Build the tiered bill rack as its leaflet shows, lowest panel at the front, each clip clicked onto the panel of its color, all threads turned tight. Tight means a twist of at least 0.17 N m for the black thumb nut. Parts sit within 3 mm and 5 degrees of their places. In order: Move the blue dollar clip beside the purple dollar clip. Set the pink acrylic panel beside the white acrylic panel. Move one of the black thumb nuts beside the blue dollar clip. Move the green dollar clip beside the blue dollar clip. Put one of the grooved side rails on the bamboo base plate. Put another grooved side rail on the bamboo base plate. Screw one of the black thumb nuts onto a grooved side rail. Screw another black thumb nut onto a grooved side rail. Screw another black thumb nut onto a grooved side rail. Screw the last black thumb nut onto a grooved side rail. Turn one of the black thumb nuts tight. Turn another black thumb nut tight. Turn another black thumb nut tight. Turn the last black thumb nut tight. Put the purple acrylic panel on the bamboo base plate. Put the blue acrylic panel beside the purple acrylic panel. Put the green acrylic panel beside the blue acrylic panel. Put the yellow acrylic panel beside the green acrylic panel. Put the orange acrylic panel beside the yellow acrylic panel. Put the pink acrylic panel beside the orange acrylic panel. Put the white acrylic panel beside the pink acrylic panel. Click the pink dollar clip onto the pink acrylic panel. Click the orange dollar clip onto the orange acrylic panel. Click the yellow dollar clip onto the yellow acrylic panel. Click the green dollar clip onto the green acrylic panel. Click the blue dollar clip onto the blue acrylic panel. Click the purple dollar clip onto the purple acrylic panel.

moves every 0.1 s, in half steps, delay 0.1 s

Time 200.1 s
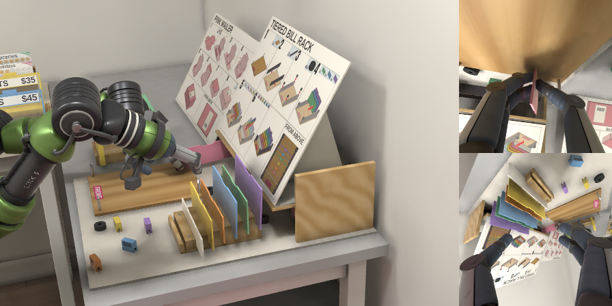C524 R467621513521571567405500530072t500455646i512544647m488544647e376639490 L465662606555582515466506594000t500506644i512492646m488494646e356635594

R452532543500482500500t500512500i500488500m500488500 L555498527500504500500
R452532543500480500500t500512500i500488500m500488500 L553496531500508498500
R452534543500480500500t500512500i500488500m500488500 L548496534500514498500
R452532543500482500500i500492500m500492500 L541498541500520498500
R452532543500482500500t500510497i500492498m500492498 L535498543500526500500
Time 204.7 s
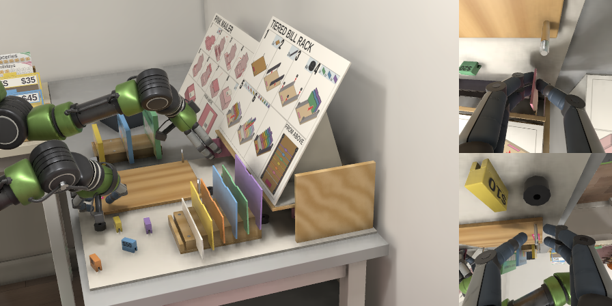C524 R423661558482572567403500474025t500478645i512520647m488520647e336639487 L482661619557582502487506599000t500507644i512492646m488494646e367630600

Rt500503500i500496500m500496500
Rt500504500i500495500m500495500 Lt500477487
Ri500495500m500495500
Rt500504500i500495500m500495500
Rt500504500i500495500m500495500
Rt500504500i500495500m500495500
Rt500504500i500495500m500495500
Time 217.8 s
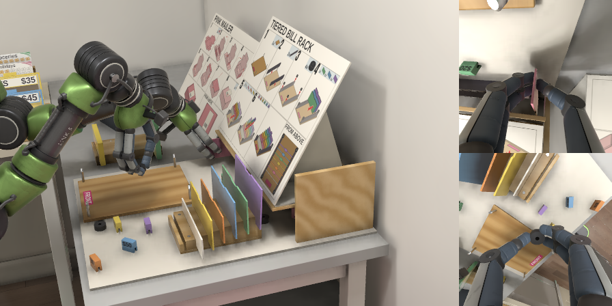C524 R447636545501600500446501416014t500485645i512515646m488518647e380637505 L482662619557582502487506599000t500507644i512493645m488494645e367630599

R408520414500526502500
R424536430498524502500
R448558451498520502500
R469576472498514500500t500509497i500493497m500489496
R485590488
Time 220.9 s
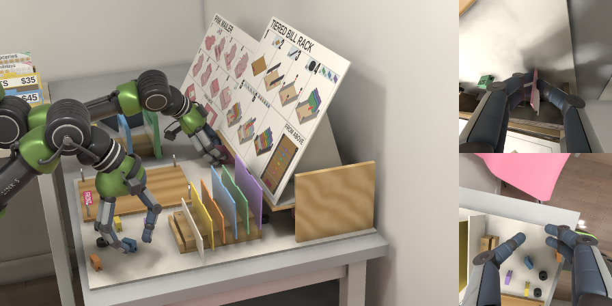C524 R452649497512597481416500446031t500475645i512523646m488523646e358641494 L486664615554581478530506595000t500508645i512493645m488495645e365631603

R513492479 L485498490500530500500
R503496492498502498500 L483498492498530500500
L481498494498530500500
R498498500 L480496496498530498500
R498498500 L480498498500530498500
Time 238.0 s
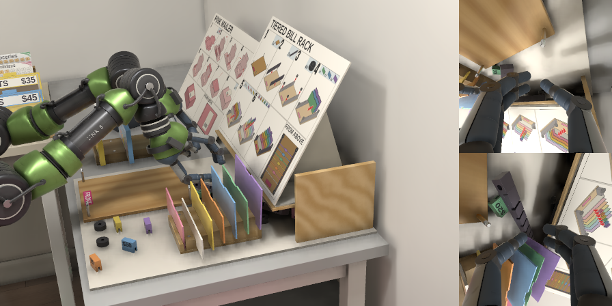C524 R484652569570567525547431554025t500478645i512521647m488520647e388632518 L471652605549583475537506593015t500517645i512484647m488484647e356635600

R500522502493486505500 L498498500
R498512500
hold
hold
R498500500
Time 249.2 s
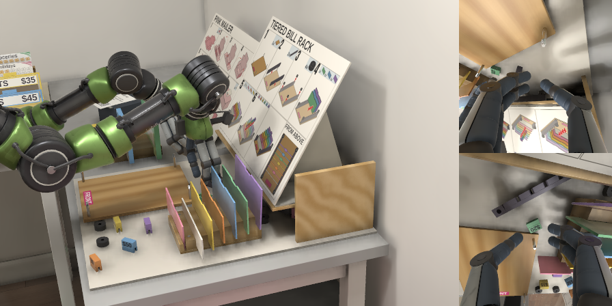C524 R478655571504600493549492413040t500471646i512528647m488528647e409619522 L471652605549583475537506593015t500517645i512484647m488484647e356635600

hold
R498500500
hold
hold
R498506500
R498514500500502500500
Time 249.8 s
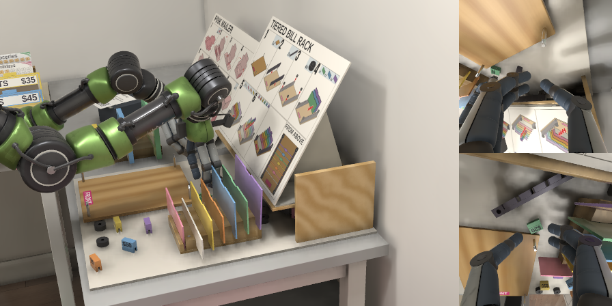C524 R478656571503600494549493413040t500471646i512528647m488528647e409619521 L471652605549583475537506593015t500517645i512484647m488484647e356635600

R498528500
R498538500
R498540500
R498536500
R498524500
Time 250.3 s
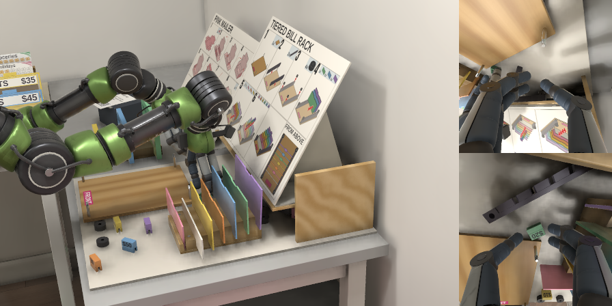C524 R478664571503600494548493413040t500471646i512528647m488528647e408620521 L471652605549583475537506593015t500517645i512484647m488484647e356635600

R498514500
R498506500
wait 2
R500502498
Rt500504500i500496500m500495500 Lt500505500i500496500m500496500
Ri500495500 L498486500t500508500i500493500m500493500
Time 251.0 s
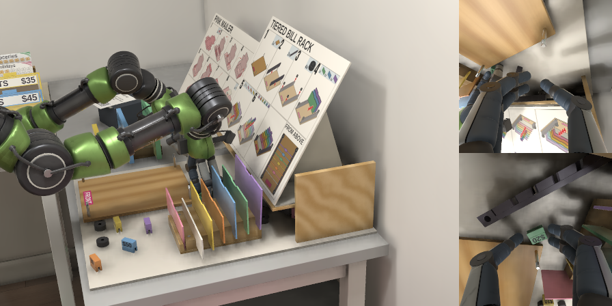C524 R478665572503600494549494413040t500471645i512528647m488528647e408620521 L471652605549583475537506593016t500517645i512484647m488484647e356635600

Ri500495500m500495500 L496470500t500507500
Rt500505500i500495500m500495500 L492442497500502500500
Rt500505500i500495500m500495500 L489416495500504500500
Rt500505500i500495500m500495500 L483390494500506500500
Rt500505500i500495500m500495500 L473374493500508502500
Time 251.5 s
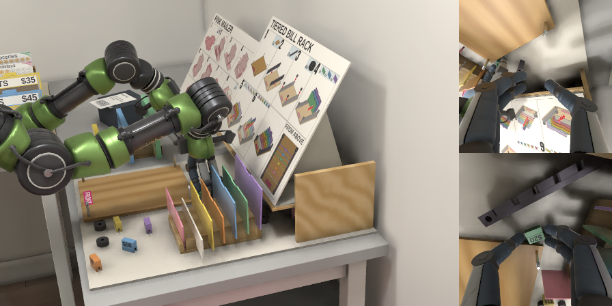C524 R478665572503600494549494413030t500474646i512521647m488521647e408620521 L469641604549583474539506592030t500524645i512477647m488477647e359633600

Rt500506500i500495500m500495500 L463368489500508502500
Ri500495500m500494500 L449372486500510502500
R502496500t500501499i500495500m500500499 L434384480500512500500
R503486504i500495500m500500499 L424400477500514500500
R506462515500502498500t500509497i500495498m500493497 L432428480500518500500
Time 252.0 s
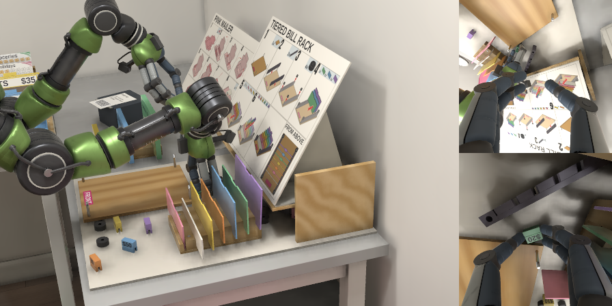C524 R478665572503600494549494413025t500474646i512515647m488517647e408620521 L461617602547583471544506590030t500524645i512477647m488477647e366630600

R506436521500504498500t500521492i500487494m500483494 L451456486500522502500
R500408520500510498500t500531486i500479489m500476490 L490494499500524502500
R489390511500516498500t500531485i500474487m500478490 L527528507500526502500
R467380488504526497500t500524488i500473486 L558566517500522500500
R446382463509534495500t500519491i500471486m500489495 L570592519498518500500
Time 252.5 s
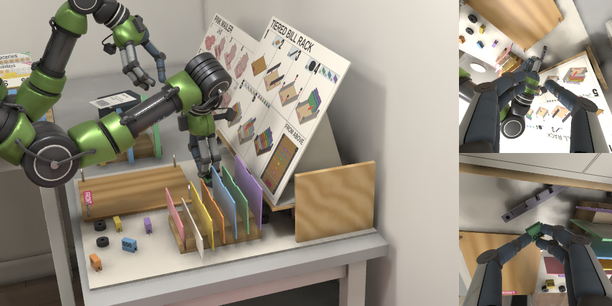C524 R479651575504600494544493410004t500489640i512518648m488502641e410617523 L454609600541584464558506582030t500524645i512477647m488477647e368629602

R423394436515540494500m500491496 L563612512498514500500
R407410418519542492500 L552618502500512500500
R397434405521542493500 L542618489500508498500
R394454396521542494500 L537612476
R399474387517540496500 L536602466
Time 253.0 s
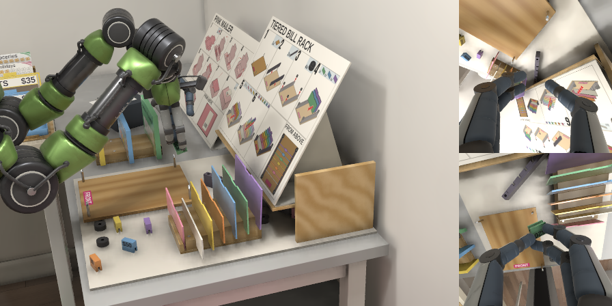C524 R463629563509599504517502401000t500491640i512519649m488498640e399627514 L467632602536584459567507574030t500524645i512477647m488477647e364631604

R408486380514538498500 L535594460
R427498372510540499500 L533580462
R448506369506542503500 L528568465
R482522371497544508500 L521552474
R511542380490544513500 L514536482
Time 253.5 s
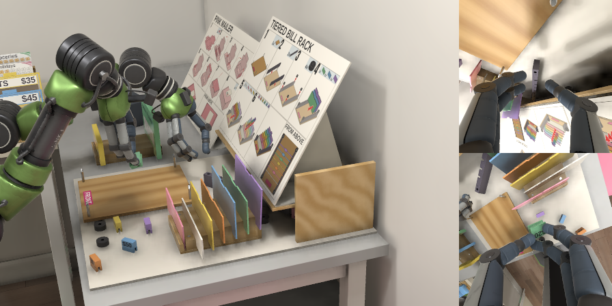C524 R445626537514598511487513402000t500491640i512519649m488498640e379638500 L475652594536584459567507574030t500524645i512477647m488477647e361633601

R534572401484540518500 L509522489
R546598423479534522500
R545622447481528522500 L500504498
R537632464484524518500 L498500500
R523626479491520511500
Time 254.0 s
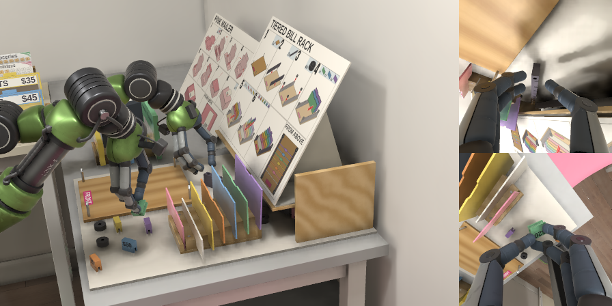C524 R451642516502600499459500409000t500491640i512519649m488498640e375639495 L478657591537584459567507574030t500524645i512477647m488477647e362632600

R514608488493516505500
R505580495
R502552498498506500500
R500530500t500514494i500471487m500495498
R498518500t500510496i500476489m500499500
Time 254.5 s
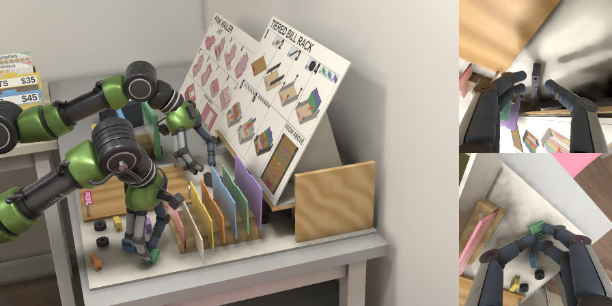C524 R455663513496600494449493414000t500491640i512519648m488498640e368640495 L477657591537584459567507574030t500524645i512477647m488477647e362632600

Rt500513494i500474489m500497499
Rt500517491i500473488m500495497
Rt500519489i500472487m500494496
R496516500i500472488
Rt500519490
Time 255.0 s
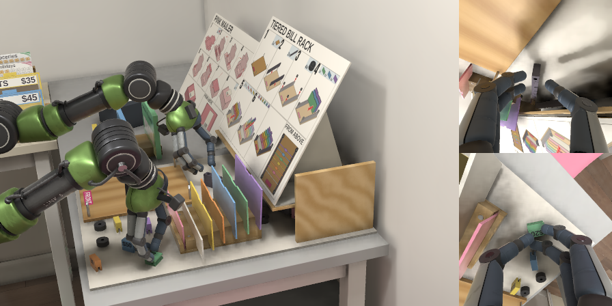C524 R455664513497600493448493415001t500489641i512518647m488496640e368640495 L477657591537584459567507574030t500524645i512477647m488477647e362632600

hold
L502504498
L504512497502502500500
L507520493
L509524489
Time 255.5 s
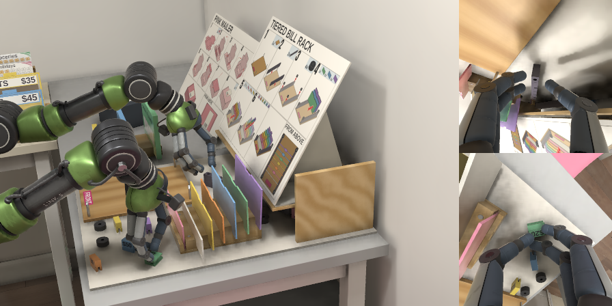C524 R455664513497600493448492415001t500489641i512518647m488496639e368640495 L478659591537584459567506574030t500524645i512477647m488477647e362632600

L510526487500502500500
L510524487
L507520491
L505514493
L502508496
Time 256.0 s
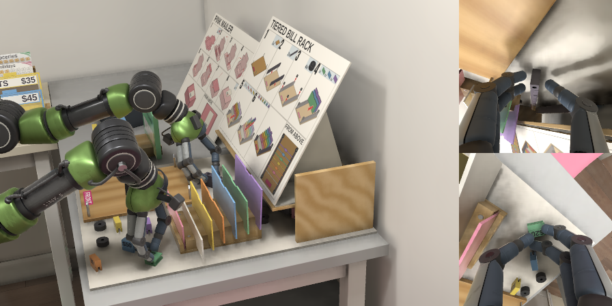C524 R455664513497600493448492415001t500489641i512518647m488496639e368640495 L480664589536584459568506573030t500524645i512477647m488477647e363632599

hold
L500500498
hold
hold
hold
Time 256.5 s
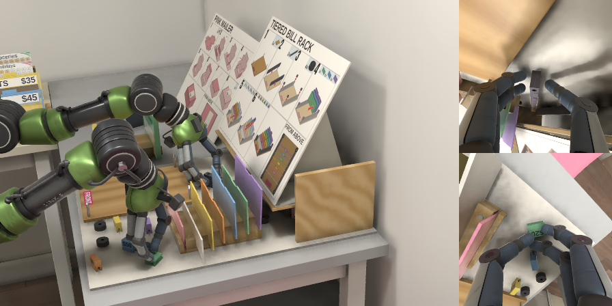C524 R455664513497600493448492415001t500489641i512518647m488496639e368640495 L480664588536584459568506573030t500524645i512477647m488477647e363632599

hold
L500500500
hold
hold
Lt500495500i500505500m500505500
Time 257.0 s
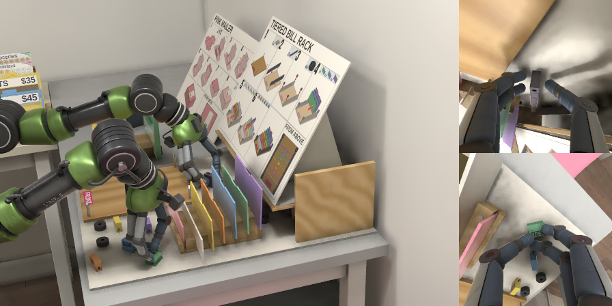C524 R455664513497600493448492415001t500489641i512518647m488496639e368640495 L480665588536584459568506573030t500524645i512477647m488477647e363632599

hold
Li500505500m500505500
Lt500495500i500505500m500506500
Lt500495500i500505500m500505500
Li500505500m500506500
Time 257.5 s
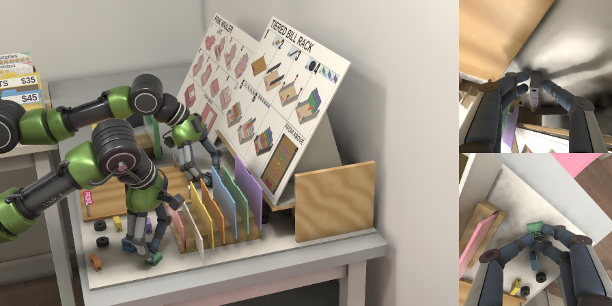C524 R455664513497600493448492415001t500489641i512518647m488496639e368640495 L480665588536584459568506573018t500518645i512483647m488483647e363632599

Lt500495500i500505500m500506500
Lt500495500i500506500m500506500
Lt500501500i500506500m500501500
Lt500487494i500511495m500511495
Lt500474485i500521489m500522489
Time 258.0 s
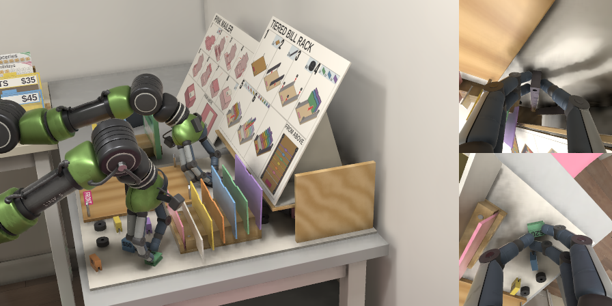C524 R455664513497600493448492415001t500489641i512518647m488496639e368640495 L480664588536584459568506573011t500516646i512487648m488487648e363632599

Lt500464476i500528483m500529483
L502498500m500528484
L500496500498500498500t500467478
L500490500t500467479m500529484
L498486500497500496500
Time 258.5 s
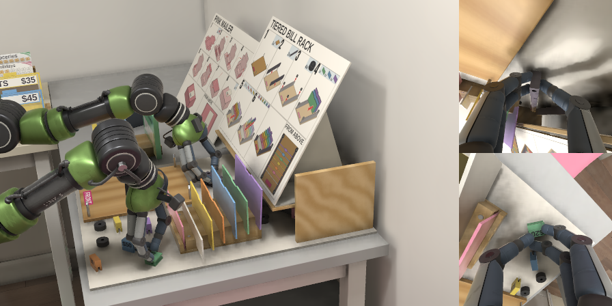C524 R455664513497600493448492415001t500489641i512518647m488496639e368640495 L480664588536583459568506573007t500513644i512489646m488488646e363632599

L500484500497500496500
L500488500497500496500
L500492500
L498494500
hold
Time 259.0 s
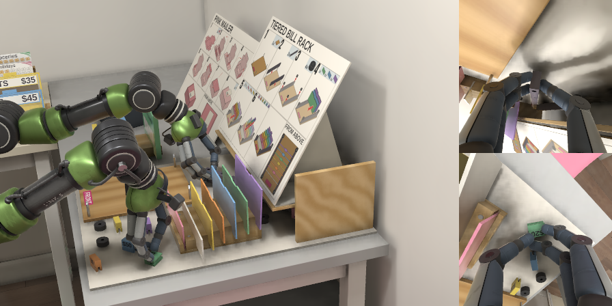C524 R455664513497600493448492415001t500489641i512518647m488496639e368640495 L480662589538582457568506573007t500513644i512488646m488488647e362632599

L500498500498500500500
hold
hold
hold
Rt500516492i500475490m500499500 L498488502496498498500
